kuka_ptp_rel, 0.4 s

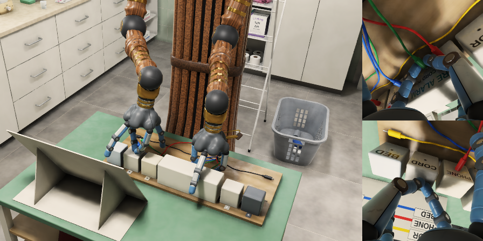R joints 17 18 -49 81 2 -88 -19, 649 -87 956, 16 -13 -98, 63 77 0, 0, tips 0 -7 179, 116 0 177, 0 7 179, -115 0 177. L joints -57 20 70 79 -16 -79 -108, 644 179 909, 13 -1 -99, 14 99 0, 9, tips 0 15 178, 140 0 161, 3 -14 178, -140 0 161. Torso joints 694. Camera 1743 361 1854, -81 -21 -55, -28 96 5

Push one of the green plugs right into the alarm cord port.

R: PTP_REL {A1 0.03, A2 -0.06, A3 -0.01, A4 0.10, A5 -0.05, A6 -0.04, A7 -0.01}
L: PTP_REL {A1 -0.10, A2 -0.07, A3 0.03, A4 0.11, A5 0.07, A6 -0.04, A7 0.03}
L: GRIP(16.5)
L: SET_thumb({thumb_x 0.0, thumb_y 4.7, thumb_z -0.3})
L: SET_middle({middle_x -0.3, middle_y -3.5, middle_z -0.4})
